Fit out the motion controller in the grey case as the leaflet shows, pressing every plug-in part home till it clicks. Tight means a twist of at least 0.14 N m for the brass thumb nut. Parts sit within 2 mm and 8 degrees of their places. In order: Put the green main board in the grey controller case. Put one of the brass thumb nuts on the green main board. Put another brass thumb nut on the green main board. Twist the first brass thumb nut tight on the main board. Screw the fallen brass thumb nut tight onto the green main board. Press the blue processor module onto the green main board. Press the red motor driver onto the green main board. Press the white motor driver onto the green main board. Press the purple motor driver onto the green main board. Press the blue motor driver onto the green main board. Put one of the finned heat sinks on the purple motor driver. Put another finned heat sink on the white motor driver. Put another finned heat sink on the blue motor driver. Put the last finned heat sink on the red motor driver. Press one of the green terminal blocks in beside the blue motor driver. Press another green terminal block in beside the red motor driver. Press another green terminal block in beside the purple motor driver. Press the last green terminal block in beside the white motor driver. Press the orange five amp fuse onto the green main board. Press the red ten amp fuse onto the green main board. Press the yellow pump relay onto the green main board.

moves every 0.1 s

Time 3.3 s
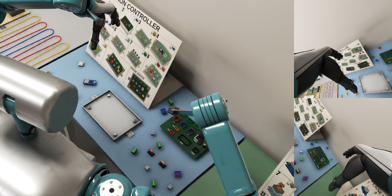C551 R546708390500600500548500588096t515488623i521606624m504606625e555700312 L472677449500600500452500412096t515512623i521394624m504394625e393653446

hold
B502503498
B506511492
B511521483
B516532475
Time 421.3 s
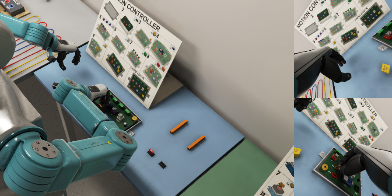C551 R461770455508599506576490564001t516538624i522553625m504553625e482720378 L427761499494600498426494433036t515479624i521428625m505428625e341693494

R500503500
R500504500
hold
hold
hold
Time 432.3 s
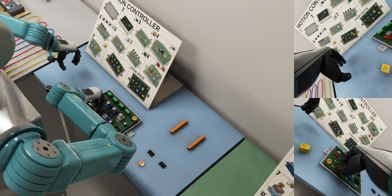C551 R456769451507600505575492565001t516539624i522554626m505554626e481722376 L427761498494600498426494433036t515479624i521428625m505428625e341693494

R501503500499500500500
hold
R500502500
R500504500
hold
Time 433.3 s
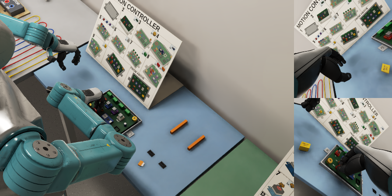C551 R456771451507600505575492565000t516539624i521554625m504554625e481722376 L427761498494600498426494433036t515479624i521428625m505428625e341693494

R501504499m500494497
hold
hold
Rt503524489i499483492m500491495
Rt505535481i499476487m501487493
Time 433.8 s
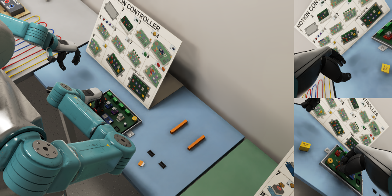C551 R456771451507600505575492566000t515539624i518554625m504554625e481722376 L427761498494600498426494433036t515479624i521428625m505428625e341693494

Rt505536481
hold
hold
hold
R501504499
R500506499
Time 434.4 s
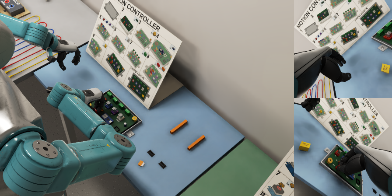C551 R456771451507600505575492565000t516540624i520554625m506554625e481722376 L427761498494600498426494433036t515479624i521428625m505428625e341693494

R500508499
R501510498
R501511498
R501512498
R501512498
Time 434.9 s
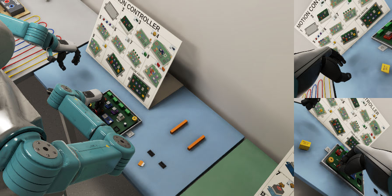C551 R456773451507600505575491565000t516540624i520554625m506554625e480723376 L427761498494600498426494433036t515479624i521428625m505428625e341693494

R500508498
R500505499
R500501499
R500500499
hold
hold
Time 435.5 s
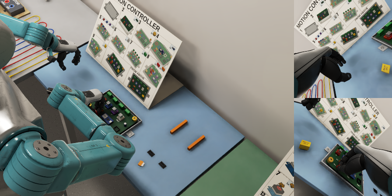C551 R456773451507600504575492565000t516540624i520554625m506554625e480723376 L427761499494600498426494433036t515479624i521428625m505428625e341693494

Rt502519492i499487495m499493497
R500499500t500499500i500499500m500499500
R500494500i500501500m500501500
R501488500t500499500i501501499m501501499
R500481500t500499499i500501499m500502499e506493505
R500477500t500498500i500502500
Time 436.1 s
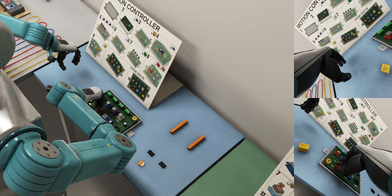C551 R456769451507600504575492565002t516538624i520555625m506555625e482721377 L427761498494600498426494433036t515479624i521428625m505428625e341693494

R500480500t499498500m499502500
R500484500i501502500
R500491500t499499500m499501500
hold
hold
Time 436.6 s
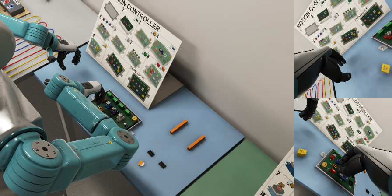C551 R456761451507600504575492565008t515536624i521558625m505558625e483719378 L427761499494600498426494433036t515479624i521428625m505428625e341693494

Rm499500500
hold
Rt500498500i500502501
Rt499488502i499514503m500493493
Rt499472503i497531503m501484476
Rt500461500i496539499m502485460
Rt501465496i495532495m501495462
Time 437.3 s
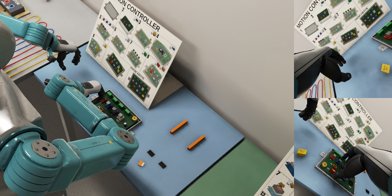C551 R456761451507600504575492565041t514510627i519589628m505542599e483719378 L427761498494600498426494433036t515479624i521428625m505428625e341693494

Rt501478496m501500477
Ri498506498
Rm500501496
hold
R501500499t500507501i500497501
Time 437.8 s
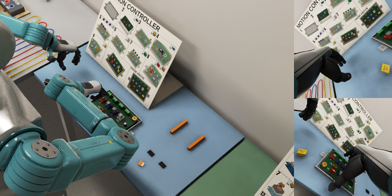C551 R456761451507600504575492565071t515488623i515605624m506544574e483719378 L427761498494600498426494433036t515479624i521428625m505428625e341693494

R504501493500499501500t500511501i500491501
R510502485499498501500t500513501i500488501
R520504471499495501500t500511498i500488499e526499471
R529506459499493501500t500511491i500488490e537496456
R536507449499492501500t500513483i500487483e541492442
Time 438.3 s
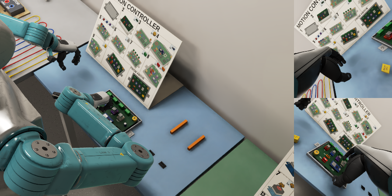C551 R465763437505600504570494571040t516509619i515584620m506544574e493719366 L427761499494600498426494433036t515479624i521428625m505428625e341693494

R539507445499491501500t500510485i500490485e539487433
R540507443499490501500t500509491i501492492e535480427
R540507443499490501500t499504499i500496500m500500499e528474425
R540507444499491501500t500500499i500501499m501500500e520468424
R538507446499492502500t500502499i500498499e511464428
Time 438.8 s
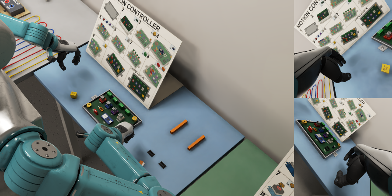C551 R486766408503600503557496582027t516518608i516576608m506544574e509708329 L427761499494600498426494433036t515479624i521428625m505428625e341693494

R532505454499493501500t501509497i502490496m500500498e504467441
R524504465499494501500t500501499i500498500m499500500
R514503480t500502499i500498499
R507502491499499500500t500497500i499504501m500500501
R502502497
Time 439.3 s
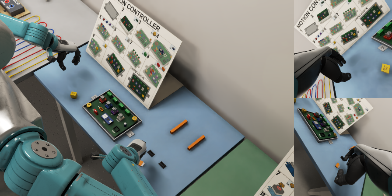C551 R494768395501600502551497586021t516521606i517572607m506544574e510697309 L427761498494600498426494433036t515479624i521428625m505428625e341693494

R501502500
hold
hold
hold
B504500500
B513501500
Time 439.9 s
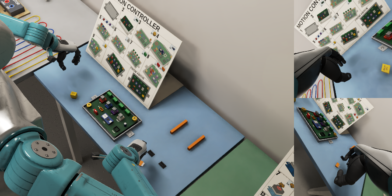C551 R495768395502600502551497586023t516520606i517573607m506544574e510697309 L427761499494600498426494433036t515479624i521428625m505428625e342693495

B520502500
B518502500
hold
hold
hold
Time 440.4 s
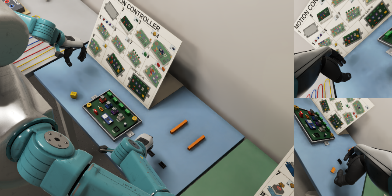C551 R500769400501600502551498586023t516520606i517573607m506544574e515697314 L432761504494600497426494433036t515479624i521428625m505428625e346693500

hold
hold
hold
hold
R500505500t501503500i501496500
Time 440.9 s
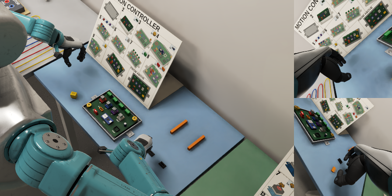C551 R499768399502600502551498586023t516520606i517573607m506544574e515697314 L432761503494600498426494433036t515479624i521428625m505428625e346693499

R500512501499501500500
R500517500498501500500t501504500
R500520500498501499500t500504500i500496499
R500521500498501499500t500500501i500499500
R500520501t500501500i500498500
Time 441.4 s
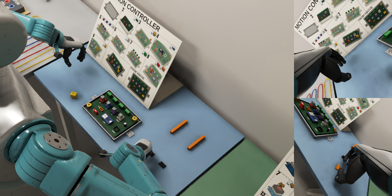C551 R499776400502600499552499585016t517525606i517568607m506544574e513702317 L432761503494600498426494433036t515479624i521428625m505428625e346693499

R500515500499501500500t500506498i501493498m500500498
R500510500t500501500i500501501m500500501
R501506500m500500501
hold
R500500500
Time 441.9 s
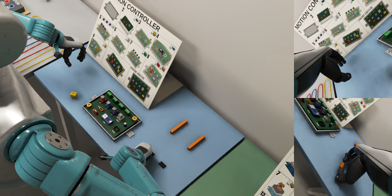C551 R500782400502600498553500585014t517526606i518567608m506544574e513704318 L432761503494600498426494433036t515479624i521428625m505428625e346693499

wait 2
Rt500505500i500495500
hold
Ri500495500
Rt501502500i501495500
Ri501495500
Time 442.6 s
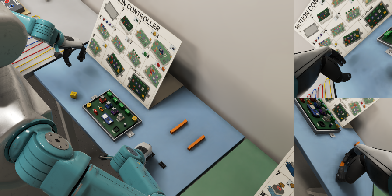C551 R500782400502600498553500585008t517530606i518563608m506544574e513704318 L432761503494600498426494433036t515479624i521428625m505428625e346693499

Rt501502500i501495500
Rt500499499i500499499
Rt500502498i500498497m500500497
hold
Rt500504499i500496499m500500497
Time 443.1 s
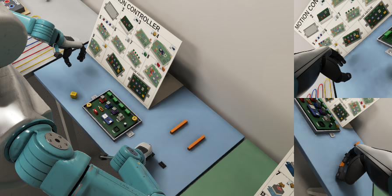C551 R500782400502600498553500585007t518531606i518561607m506544572e513704318 L432761503494600498426494433036t515479624i521428625m505428625e346693499

Ri501495499m500500497
Rm500500497
Ri501494498m500500497
hold
Rm500500497
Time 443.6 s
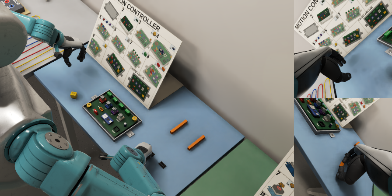C551 R500782400502600498553500585006t518531606i518561609m506544568e513704318 L432761503494600498426494433036t515479624i521428625m505428625e346693499

hold
Rm500500497
hold
R500497500m500501498
R500490500
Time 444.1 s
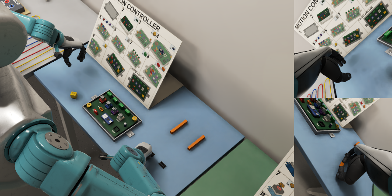C551 R500781400502600498553500585006t518531607i518561609m506544564e513704318 L432761503494600498426494433036t515479624i521428625m505428625e346693499

R504482505501495500500
R510477511501488500500
R517480520500478500500e514475508
R525489529500468501500e518471519
R526495530501468501500e517474525
